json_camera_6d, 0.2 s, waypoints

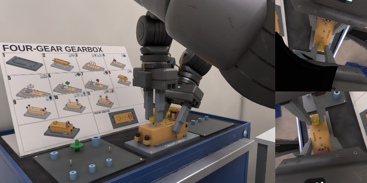R 80 92 636, -43 86 -26, -67 -11 74, 53. L 41 62 595, 0 99 15, 67 11 -74, 23. Camera 229, 0 -99 -15
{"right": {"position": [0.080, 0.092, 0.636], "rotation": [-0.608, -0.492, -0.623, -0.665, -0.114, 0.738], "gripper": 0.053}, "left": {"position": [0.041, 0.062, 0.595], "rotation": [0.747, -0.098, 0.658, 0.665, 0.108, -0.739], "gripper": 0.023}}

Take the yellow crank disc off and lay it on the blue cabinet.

{"right": {"position": [0.079, 0.102, 0.639], "rotation": [-0.615, -0.485, -0.622, -0.662, -0.112, 0.742], "gripper": 0.044}, "left": {"position": [0.040, 0.059, 0.595], "rotation": [0.747, -0.098, 0.658, 0.665, 0.106, -0.739], "gripper": 0.000}}
